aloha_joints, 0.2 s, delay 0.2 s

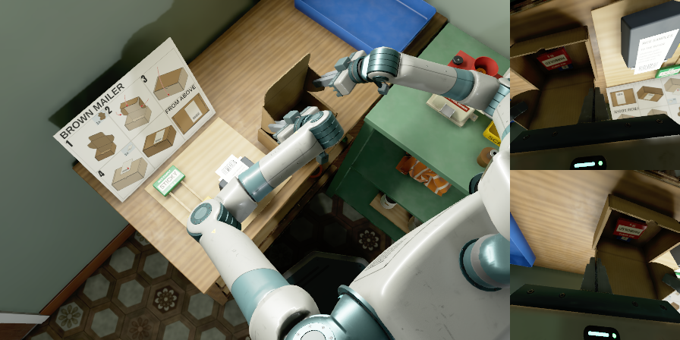R joints 24 49 -36 118 38 -70 28, 623 -278 1011, 55 18 -81, -32 95 0, 2. L joints 49 4 -79 105 13 -107 86, 581 -77 1013, 59 6 -80, -9 100 0, 2. Torso joints 913. Base. Camera 187 300 2069, 28 -22 -93, -60 -80 1
[0.863, 0.063, -1.378, 1.826, 0.226, -1.860, 1.500, 0.01, 0.423, 0.848, -0.631, 2.059, 0.659, -1.228, 0.492, 0.02, 0.913, 0.000, 0.000, 0.000]

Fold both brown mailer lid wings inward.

[0.822, 0.010, -1.570, 1.796, -0.068, -1.919, 1.661, 0.00, 0.154, 0.834, -0.552, 2.139, 0.277, -0.972, 0.662, 0.00, 0.913, 0.000, 0.000, 0.000]
